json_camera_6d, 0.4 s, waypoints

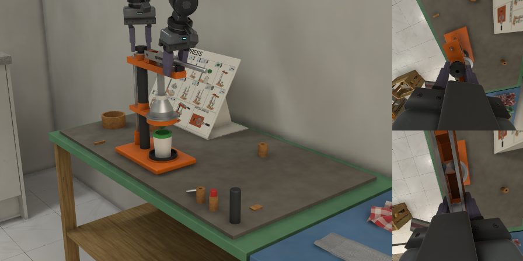R -64 -175 1627, -14 85 52, 80 -21 57, 38. L -171 -257 1746, 1 94 33, 99 -5 13, 37. Base. Camera 1467, -1 -94 -33
{"right": {"position": [-0.064, -0.175, 1.627], "rotation": [-0.587, -0.491, 0.644, 0.797, -0.212, 0.565], "gripper": 0.038}, "left": {"position": [-0.171, -0.257, 1.746], "rotation": [-0.138, -0.329, 0.934, 0.990, -0.054, 0.128], "gripper": 0.037}, "base": [0.000, 0.000, 0.000]}

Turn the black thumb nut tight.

{"right": {"position": [-0.064, -0.177, 1.627], "rotation": [-0.590, -0.486, 0.645, 0.796, -0.213, 0.567], "gripper": 0.028}, "left": {"position": [-0.170, -0.258, 1.745], "rotation": [-0.147, -0.323, 0.935, 0.989, -0.057, 0.136], "gripper": 0.052}, "base": [0.001, 0.000, 0.000]}
